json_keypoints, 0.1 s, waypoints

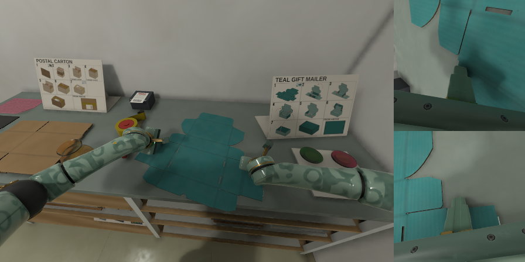R 531 -191 856, 66 -13 -74, -20 -98 -1, 0. L 618 226 858, 67 -15 -73, -71 16 -68, 0. Base. Head 5 43. Camera 144 8 1390, 72 6 -69, 9 -100 0
{"right": {"points": [451.6, -175.9, 944.5, 532.8, -181.4, 855.8, 528.8, -201.0, 855.5]}, "left": {"points": [537.9, 243.9, 945.9, 610.6, 227.5, 851.3, 624.9, 224.4, 864.9]}, "base": [0.0, 0.0, 0.000], "head": [0.088, 0.757]}

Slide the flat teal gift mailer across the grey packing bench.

{"right": {"points": [425.5, -189.2, 943.8, 506.0, -191.4, 854.3, 502.8, -211.1, 854.1]}, "left": {"points": [474.6, 232.9, 943.8, 546.8, 222.8, 848.0, 561.8, 220.8, 861.6]}, "base": [-0.2, 0.2, 0.000], "head": [0.097, 0.761]}
